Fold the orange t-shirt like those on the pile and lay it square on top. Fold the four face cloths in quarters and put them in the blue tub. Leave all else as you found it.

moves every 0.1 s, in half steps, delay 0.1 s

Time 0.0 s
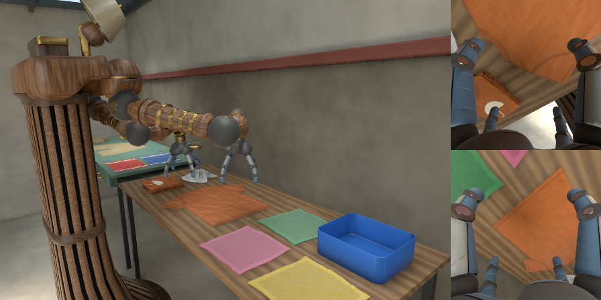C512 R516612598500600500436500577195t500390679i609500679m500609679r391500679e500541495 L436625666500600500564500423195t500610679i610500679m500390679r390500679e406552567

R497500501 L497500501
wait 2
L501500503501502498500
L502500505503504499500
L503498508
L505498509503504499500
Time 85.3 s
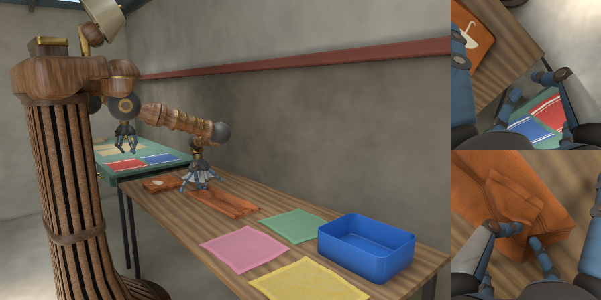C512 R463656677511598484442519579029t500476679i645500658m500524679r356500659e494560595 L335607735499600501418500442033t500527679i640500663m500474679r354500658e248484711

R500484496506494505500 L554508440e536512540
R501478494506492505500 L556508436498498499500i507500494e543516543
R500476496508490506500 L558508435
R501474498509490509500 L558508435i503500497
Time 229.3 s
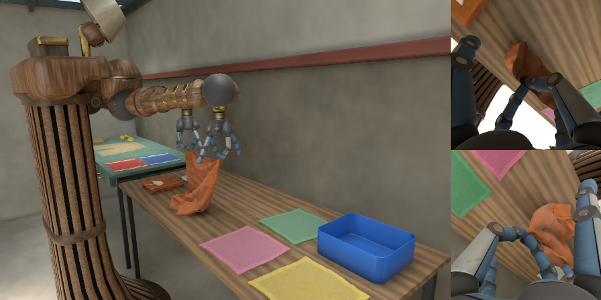C512 R495587590500600500436500576000t500489674i627500673m500508672r384500677e497508487 L451587641500600500576500565000t500512676i615500677m499494673r384500677e392515727

R499500502
hold
hold
hold
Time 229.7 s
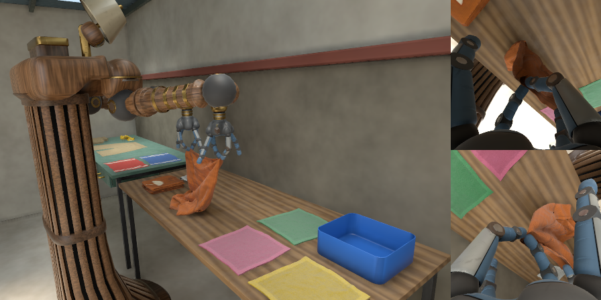C512 R495587590500600500436500576000t500489674i627500673m500508672r384500677e498508487 L451587641500600500576500565000t500512676i615500677m499494673r384500677e392515727

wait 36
R506510505 L506512505
R514522511 L516522512501500498500
R523530516501500498500 L523530518
R526534519 L526534519501500498500
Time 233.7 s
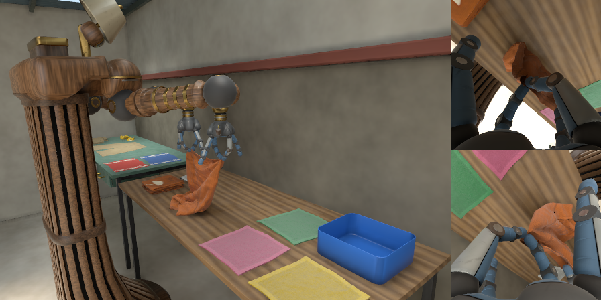C512 R497589591500600500436500576000t500489674i627500673m500508672r384500677e498509488 L453589643500600500576500564000t500512676i615500677m499494673r384500677e392516727

R530536521503500499500 L530538521
R533540523504500497500e513522524 L533542523504500497500e508514497
R536544526 L536546526
R540548528502500496500 L540548528502500496500
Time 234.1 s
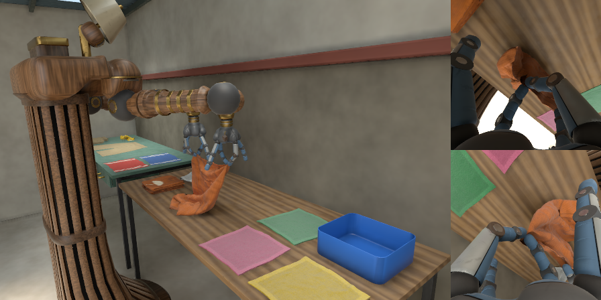C512 R504597596501600501436500576000t500489674i627500673m500508672r384500677e501515492 L460597647501600501576499564000t500512676i615500677m499494673r384500677e393520726

R542550532502500496500 L544550533502500496500
R543552534503500495500 L545550535503500495500e504520495
R546552538 L545552535
R546554538503500495500 L546554538503500495500
